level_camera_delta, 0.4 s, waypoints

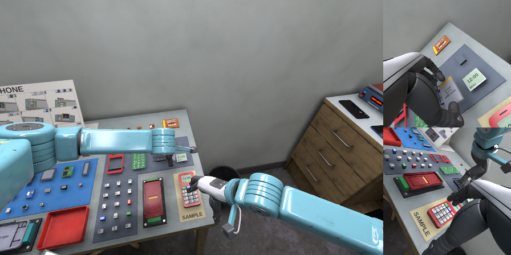R 34 545 228, -17 98 -7, -63 -6 77, 96, tips 15 -12 123, 21 106 124, 4 106 125. L -81 576 423, 1 100 -3, 19 -3 -98, 30, tips 16 -16 108, 16 -78 108, 6 -44 65. Base. Camera 1454, 0 71 71, 100 0 0

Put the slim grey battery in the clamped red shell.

R500500500 L477502417497500500485t500495499i501505499m500499498 B500500500
